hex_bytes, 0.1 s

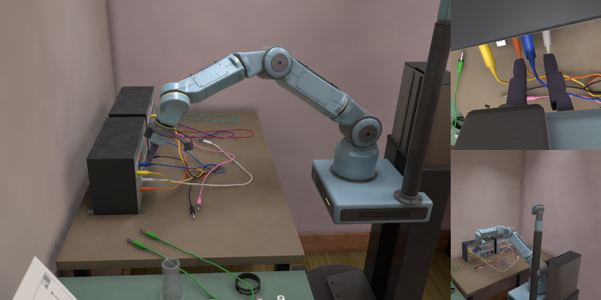R -216 597 1215, -40 91 -2, -5 0 100, 20. Base. Camera 748, 1 43 90, 100 -1 0

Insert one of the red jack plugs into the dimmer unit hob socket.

7D68F27AB800800800B9C800800800
